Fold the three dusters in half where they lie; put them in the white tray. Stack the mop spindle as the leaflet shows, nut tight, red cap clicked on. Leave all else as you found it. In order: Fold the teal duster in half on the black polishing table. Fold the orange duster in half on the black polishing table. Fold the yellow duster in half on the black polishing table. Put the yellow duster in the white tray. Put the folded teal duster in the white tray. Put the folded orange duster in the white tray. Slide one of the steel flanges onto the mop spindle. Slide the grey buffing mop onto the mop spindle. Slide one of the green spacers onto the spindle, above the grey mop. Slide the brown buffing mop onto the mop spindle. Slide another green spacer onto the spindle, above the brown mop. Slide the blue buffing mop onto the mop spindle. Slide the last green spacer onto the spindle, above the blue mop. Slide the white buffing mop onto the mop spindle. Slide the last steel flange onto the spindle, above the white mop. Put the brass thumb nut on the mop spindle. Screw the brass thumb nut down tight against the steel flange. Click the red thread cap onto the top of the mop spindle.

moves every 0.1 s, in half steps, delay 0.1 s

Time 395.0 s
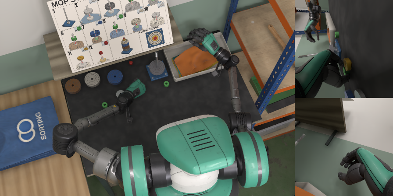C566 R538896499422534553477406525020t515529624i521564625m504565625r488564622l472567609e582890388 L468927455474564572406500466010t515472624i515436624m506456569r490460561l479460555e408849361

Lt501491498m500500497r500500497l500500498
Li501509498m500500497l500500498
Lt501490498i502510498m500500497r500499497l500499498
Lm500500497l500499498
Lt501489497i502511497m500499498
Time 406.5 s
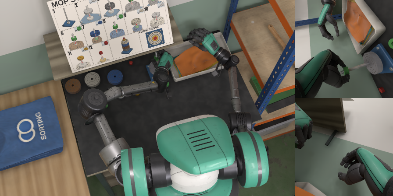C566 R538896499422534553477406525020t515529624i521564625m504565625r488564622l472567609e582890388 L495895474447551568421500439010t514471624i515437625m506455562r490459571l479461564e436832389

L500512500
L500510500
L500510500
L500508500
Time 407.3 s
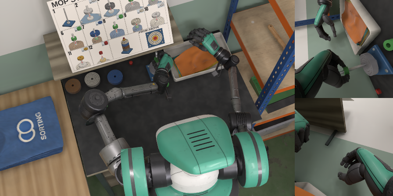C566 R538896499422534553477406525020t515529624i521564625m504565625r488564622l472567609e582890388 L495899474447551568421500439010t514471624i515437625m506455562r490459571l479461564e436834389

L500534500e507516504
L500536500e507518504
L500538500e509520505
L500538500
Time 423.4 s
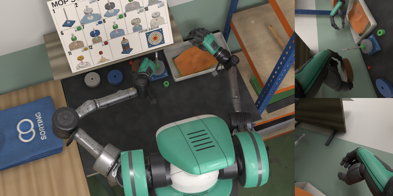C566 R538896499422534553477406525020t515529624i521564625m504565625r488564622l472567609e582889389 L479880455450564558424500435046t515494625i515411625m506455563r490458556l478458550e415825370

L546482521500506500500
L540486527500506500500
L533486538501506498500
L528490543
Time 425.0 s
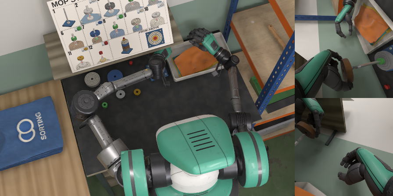C566 R538896499422534553477406525020t515529624i521564625m504565625r488564622l472567609e582889389 L495878474453564561421501439046t515494625i515411625m506455563r490458556l478458550e430824384

hold
L500500500
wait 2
L500500500
L500504500
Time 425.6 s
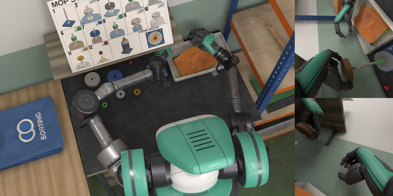C566 R538896499422534553477406525020t515529624i521564625m504565625r488564622l472567609e582889389 L495879474453564561421501439046t515494625i515411625m506455563r490458556l478458550e430824384

L500508500
L501510498
L501512498
L500512500
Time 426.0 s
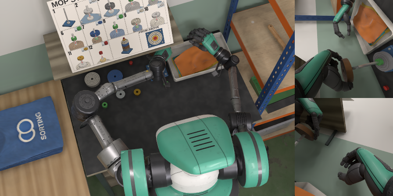C566 R538896499422534553477406525020t515529624i521564625m504565625r488564622l472567609e582889389 L495881474453564561421501439046t515494625i515411625m506455563r490458556l478458550e431826384

L500510500
L500510500
L501510498
L501510498
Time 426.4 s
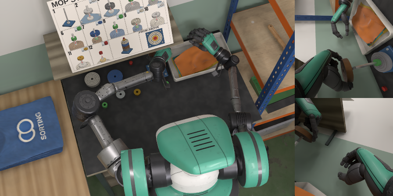C566 R538896499422534553477406525020t515529624i521564625m504565625r488564622l472567609e582889389 L495883474453564561421501439046t515494625i515411625m506455563r490458556l478458550e431827385

L500508500
hold
hold
L501498498
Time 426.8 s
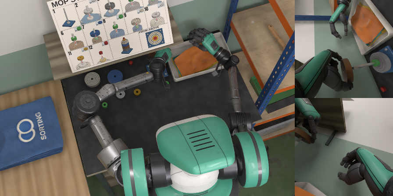C566 R538896499422534553477406525020t515529624i521564625m504565625r488564622l472567609e582889389 L495885474453564561421501439046t515494625i515411625m506455563r490458556l478458550e431828385

hold
L501502498503500503500
L501508498507500506500
L501516498508500508500
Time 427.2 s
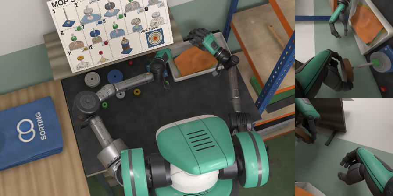C566 R538896499422534553476406525020t515529624i521564625m504565625r488564622l472567609e582889389 L495885474452562562421500439046t515494625i515411625m506455563r490458556l478458550e431828385

L501520498508498508500
L501524498509498506500
L501528498e507514506
L501532498e507516506
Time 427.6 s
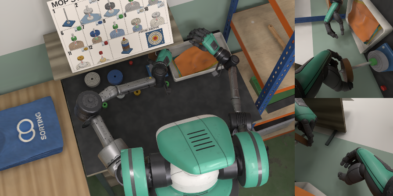C566 R538896499422534553477406525020t515529624i521564625m504565625r488564622l472567609e582889389 L495890474449556565421500438046t515494625i515411625m506455563r490458556l478458550e432832387

L501536498e503516503
L500540500
L501542498
L501546498
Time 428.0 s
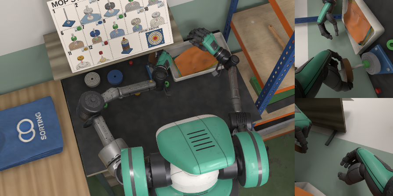C566 R538896499423534553476406525020t515529624i521564625m504565625r488564622l472567609e582889389 L495899474449556565421500438046t515494624i515411625m506455563r490458556l478458550e434836388

L501546498
L501542498
L501536498
L501522498
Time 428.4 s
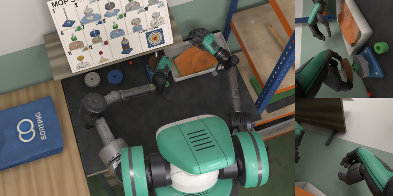C566 R538896499422534553476406525020t515529624i521564625m504565625r488564622l472567609e582889389 L495908474449556565421500438046t515494624i515411625m506455563r490458556l478458550e435842388

hold
hold
Lt503483499r499499500
L500500500e501494502
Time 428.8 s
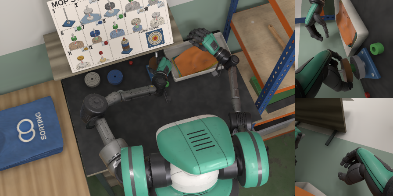C566 R538896499422534553476406525020t515529624i521564625m504565625r488564622l472567609e582889389 L495909474449556565421500438046t515494624i515411625m506455563r490458556l478458550e435843388

L500502500
L501506498
L501508498
L501510498
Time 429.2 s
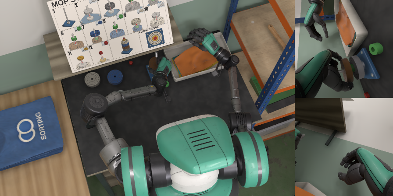C566 R538896499423534553476406525020t515529624i521564625m504565625r488564622l472567609e582890388 L495910474449556565421500438046t516494624i515411625m506455563r490457556l478458550e436843389

L501510498
L500498500
hold
L500498500
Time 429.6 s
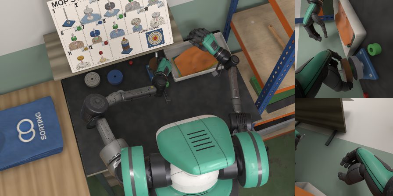C566 R538896499422534553477406525020t515529624i521564625m504565625r488564622l472567609e582890388 L495911474449556565421500438046t516494624i515411625m506455563r490457556l478458550e436843389

hold
hold
Lt500483500
L501500498t500487500i501514500
Lt500496500i500505500
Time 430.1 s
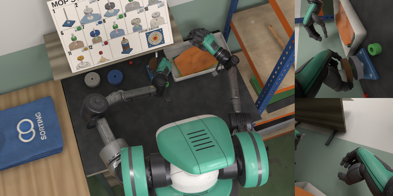C566 R538896499422534553477406525020t515529624i521564625m504565625r488564622l472567609e582890388 L495911474449556565421500438046t515494625i515411625m506455563r490457556l478458550e436843389

Lt501500500i500499500
Lt501501500i500499500
Lt501502500i500499500
Li500498500
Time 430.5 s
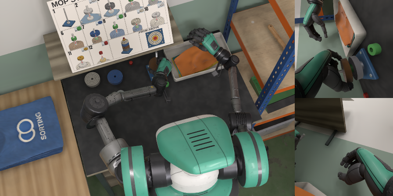C566 R538896499422534553477406525020t515529624i521564625m504565625r488564622l472567609e582890388 L495911474449556565421500438049t515496624i515408625m506455563r490457556l478458550e436843389

Lt500506500i500495500m500500502r500501501l500501501
Lt499507500i500494500m500501506r500501502l501503503
Li500497500m500502507r500502506l500501504
Lm500501507r500501504l501502504
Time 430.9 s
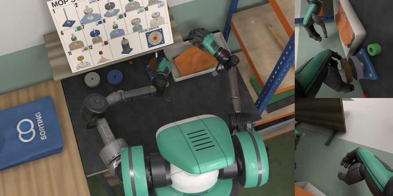C566 R538896499422534553477406525020t515529624i521564625m504565625r488564622l472567609e582890388 L495911474449556565421500438058t515503624i515402625m506456567r490458558l478460552e436843389

Lm500500505l501501505
Lm500499504r500502503
Ll500499503
Lr500501503l500500502
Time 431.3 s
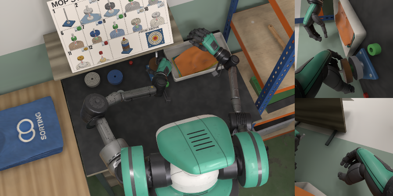C566 R538896499422534553477406525020t515529624i521564625m504565625r488564622l472567609e582890388 L495911474449556565421500438059t515504624i515403625m506456573r490461563l479461558e436843389

L501498498
L510496486r500499501
L519494474r500499501
L523494467r500499501
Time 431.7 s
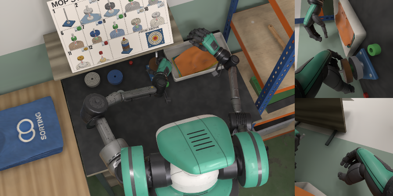C566 R538896499422534553476406525020t515529624i521564625m504565625r488564622l472567609e582890388 L496910472449556565421500438060t515504624i515403625m506456574r490461565l478461559e436843389

L524496465
L522498464
L519500468
L511500480
